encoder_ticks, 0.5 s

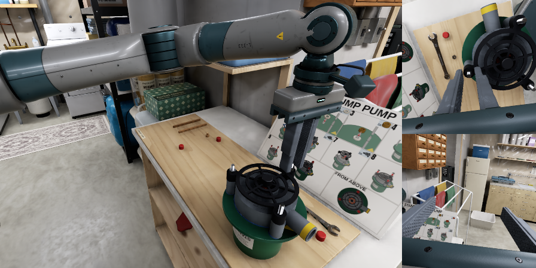R joints 46 75 8 142 -116 72 47, 520 -382 536, 98 19 -7, 18 -98 -3, 128. L joints 95 2 -82 70 -88 99 -28, 650 -81 206, -1 0 -100, -99 12 1, 23. Torso joints 660. Base. Camera 298 -293 491, 44 74 -50, 86 -52 -1
2573,2899,2139,3660,729,2870,2588,128,3124,2067,1113,2847,1043,3176,1729,23,660,0,0,2048

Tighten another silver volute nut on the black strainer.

2573,2899,2139,3660,729,2870,2588,128,3128,2070,1104,2852,1053,3167,2552,23,660,0,0,2048
